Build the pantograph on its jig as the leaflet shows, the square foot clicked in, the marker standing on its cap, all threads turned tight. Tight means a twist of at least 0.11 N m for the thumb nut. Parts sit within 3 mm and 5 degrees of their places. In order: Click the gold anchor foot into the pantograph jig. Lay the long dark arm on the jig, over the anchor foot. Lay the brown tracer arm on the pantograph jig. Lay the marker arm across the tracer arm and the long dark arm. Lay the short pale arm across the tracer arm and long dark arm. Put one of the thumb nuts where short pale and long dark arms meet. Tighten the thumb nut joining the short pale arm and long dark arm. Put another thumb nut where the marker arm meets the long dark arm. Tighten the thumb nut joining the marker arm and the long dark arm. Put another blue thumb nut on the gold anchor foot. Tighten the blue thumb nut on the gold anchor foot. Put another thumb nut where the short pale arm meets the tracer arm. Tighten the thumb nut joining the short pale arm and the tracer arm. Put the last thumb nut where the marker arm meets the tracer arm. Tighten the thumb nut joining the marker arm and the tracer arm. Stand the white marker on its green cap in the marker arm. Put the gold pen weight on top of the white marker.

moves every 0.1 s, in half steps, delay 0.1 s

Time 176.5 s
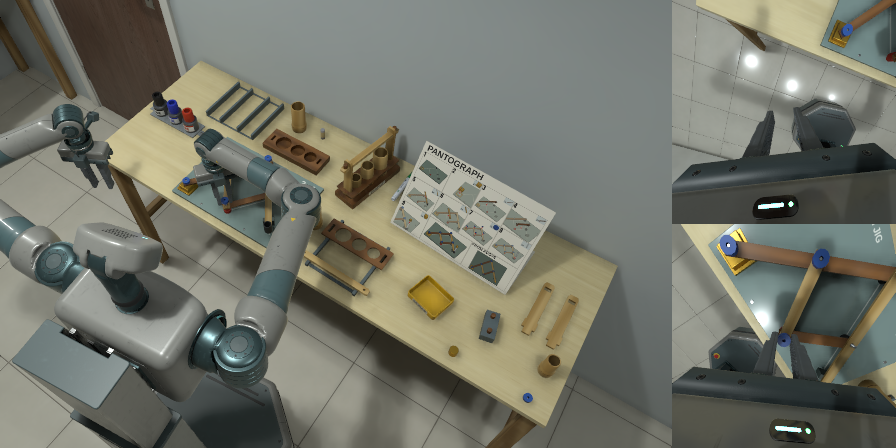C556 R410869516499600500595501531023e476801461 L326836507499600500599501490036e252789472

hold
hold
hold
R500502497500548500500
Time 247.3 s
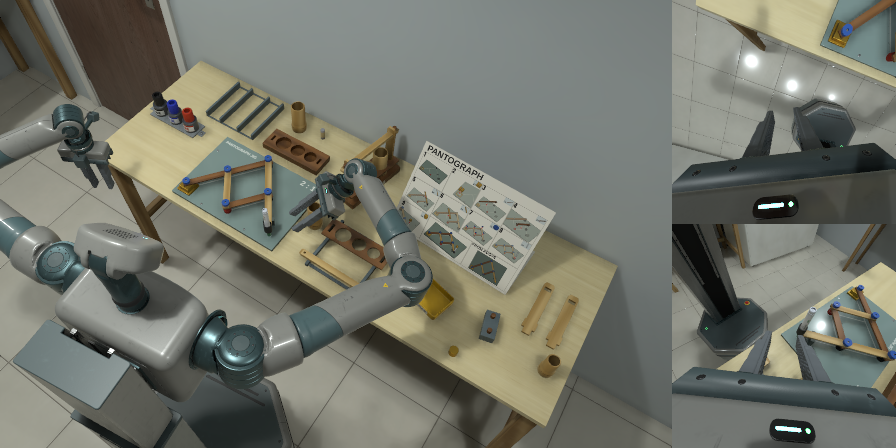C556 R473848478433574489480497598046e545801402 L326836507499600500599501490036e252789471

R651504387514492456500
R651504387511490457500
R651504387511490457500
R651502387510490455500e528468373
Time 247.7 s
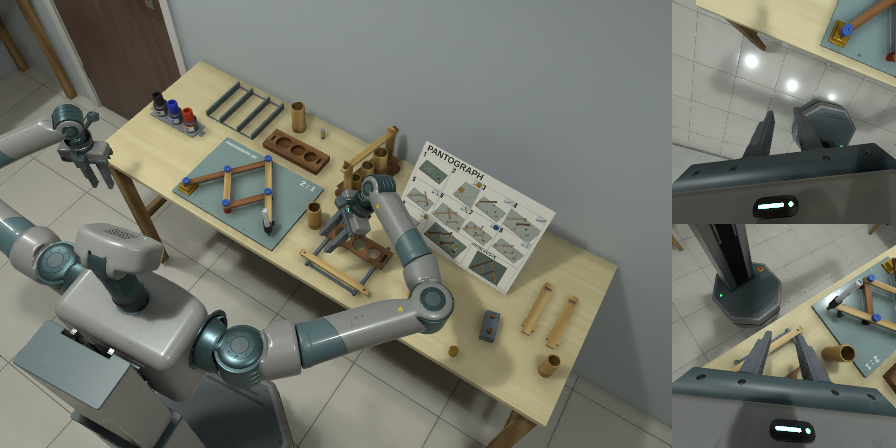C556 R497849460453588493475495597046e553795381 L326836507499600500599501490036e252789471

R652502386510490455500e520472370
R652500386510490455500e513476369
R651500387510490455500e506482368
R651498387510490458500
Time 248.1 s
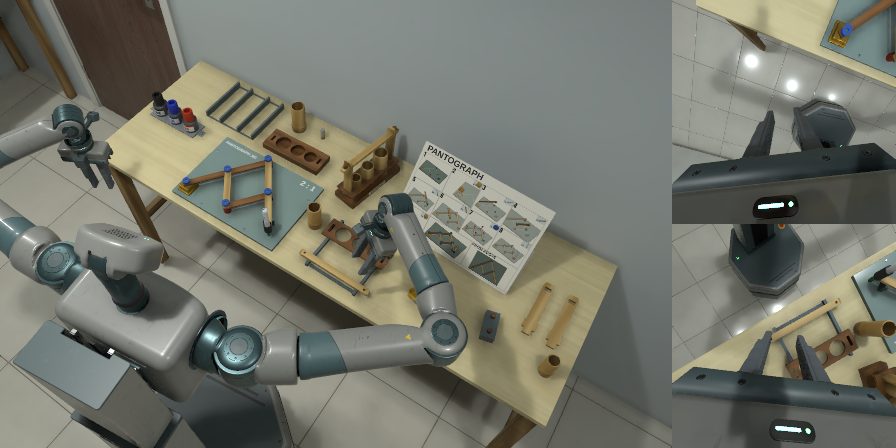C556 R520849442475597496469496595046e555791359 L326836507499600500599501490036e252789471

R648498387507492464500
R646498386505492470500
R644496386503494479500
R642496385500496484500
